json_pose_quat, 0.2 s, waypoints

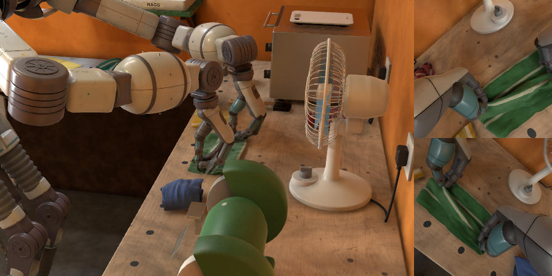R 678 -172 884, -47 -5 -88, 87 10 -48, 0, tips 21 53 151, 30 67 153, 6 67 153. L 744 34 880, -46 6 -89, -88 13 46, 0, tips 22 -52 150, 30 -68 153, 6 -70 153. Base. Camera 956 -1598 1614, -16 89 -42, 98 18 1
{"right": {"position": [0.678, -0.172, 0.884], "rotation": [0.166, -0.647, -0.722, 0.181], "gripper": 0.000, "thumb": [0.021, 0.053, 0.151], "index": [0.030, 0.067, 0.153], "middle": [0.006, 0.067, 0.153]}, "left": {"position": [0.744, 0.034, 0.880], "rotation": [0.158, 0.636, -0.734, -0.177], "gripper": 0.000, "thumb": [0.022, -0.052, 0.150], "index": [0.030, -0.068, 0.153], "middle": [0.006, -0.070, 0.153]}, "base": [0.000, 0.000, 0.000]}

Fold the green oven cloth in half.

{"right": {"thumb": [0.023, 0.058, 0.149], "index": [0.030, 0.063, 0.152], "middle": [0.006, 0.065, 0.152]}, "left": {"position": [0.744, 0.034, 0.883], "rotation": [0.170, 0.633, -0.730, -0.193], "gripper": 0.001, "thumb": [0.022, -0.054, 0.149], "index": [0.029, -0.066, 0.152]}}
